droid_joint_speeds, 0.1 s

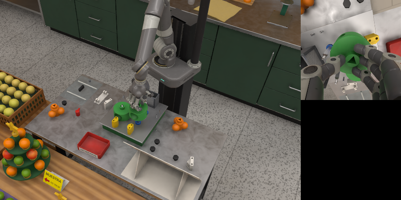R joints 23 6 46 133 -21 48 20, 412 129 242, 3 -1 -100, 100 -8 3, 28, tips 0 -24 176, 30 15 176, 0 28 179, -30 14 176. Torso joints 812. Base. Camera 1304 1009 1572, -52 -46 -72, -69 72 4

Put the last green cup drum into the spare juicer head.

[-0.16, 0.29, -0.12, 0.09, -0.29, -0.32, 0.44, 0.91, 0.000, 0.000, 0.000, 0.000, 0.000, 0.000, 0.000, 0.000, 0.000, 0.000, 0.000, 0.000, 0.000, 0.000, 0.000, 0.00]
